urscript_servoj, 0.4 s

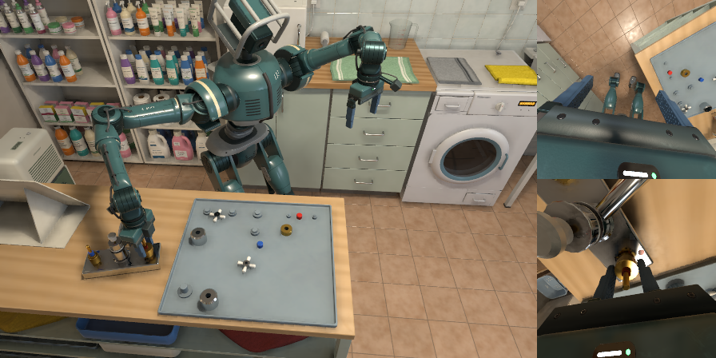R joints 53 107 -69 93 100 -75 131, 272 -621 927, 0 0 -100, -57 82 0, 38. L joints 122 18 -96 69 -63 104 -127, 494 86 1191, 0 0 -100, 0 -100 0, 110. Torso joints 383. Base. Camera 1053 -779 1837, -56 48 -68, 66 75 -2
servoj([0.9248, 1.8742, -1.2030, 1.6181, 1.7420, -1.3112, 2.2947]) # right
rq_move(167) # right
servoj([2.1310, 0.3130, -1.6777, 1.2037, -1.0923, 1.8223, -2.2182]) # left
rq_move(0) # left
set_torso([0.383])
set_base([0.000, 0.000, 0.0000])

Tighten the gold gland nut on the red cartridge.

servoj([0.9239, 1.8739, -1.2027, 1.6173, 1.7425, -1.3109, 2.3115]) # right
rq_move(133) # right
